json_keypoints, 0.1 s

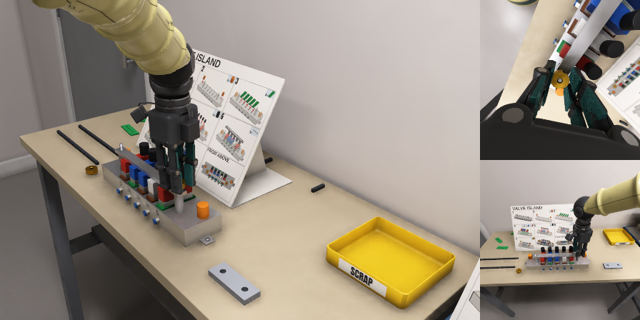R 648 -233 117, 0 0 -100, 92 40 0, 26. Camera 322 -997 570, 47 76 -45, 85 -52 0
{"arm": {"points": [647.8, -233.0, 237.2, 627.0, -242.0, 117.2, 668.8, -223.8, 117.2]}}

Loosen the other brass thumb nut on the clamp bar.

{"arm": {"points": [648.1, -233.6, 240.8, 641.7, -241.2, 120.8, 654.4, -225.8, 120.8]}}
